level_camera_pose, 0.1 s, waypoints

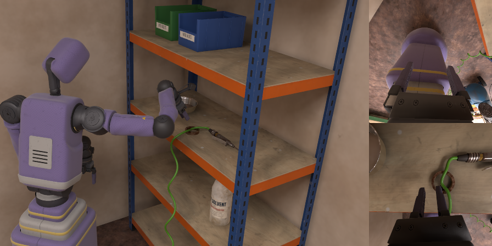R 30 663 1539, 46 82 35, 61 0 -79, 21. L -389 953 1472, 0 100 0, 98 0 -22, 68. Camera 1526, 2 41 91, 100 -4 0
R507666635546582535561500421021 L403738618500600500598500478068

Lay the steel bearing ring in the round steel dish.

R509671636545582535561500421021
